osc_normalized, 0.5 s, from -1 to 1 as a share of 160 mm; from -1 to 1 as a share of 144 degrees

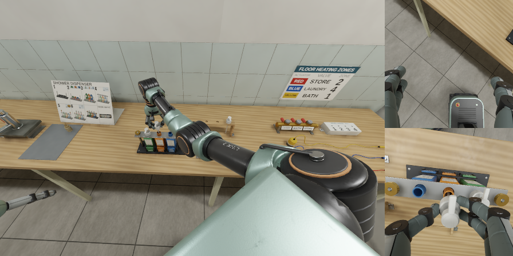R 672 -203 1029, 1 2 -100, 47 88 3, 22, tips 0 -20 145, 12 19 146, -12 18 146. L 501 302 1124, 42 -6 -91, -2 -100 5, 126, tips 0 75 145, 12 -74 147, -12 -74 147. Base. Head -35 47. Camera 120 -45 1594, 55 -39 -73, -58 -82 0

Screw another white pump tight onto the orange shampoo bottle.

[-0.001, 0.004, -0.286, 0.000, 0.000, 0.000, 0.88, 0.000, 0.000, 0.000, 0.000, 0.000, 0.000, 0.000, 0.000, 0.000, 0.000, 0.000, 0.000, 0.000, 0.000, 0.000, -1.00, 0.000, 0.000, 0.000, 0.000, 0.000, 0.000, 0.000, 0.000, 0.000, 0.000, 0.000, 0.000, 0.000, 0.000]
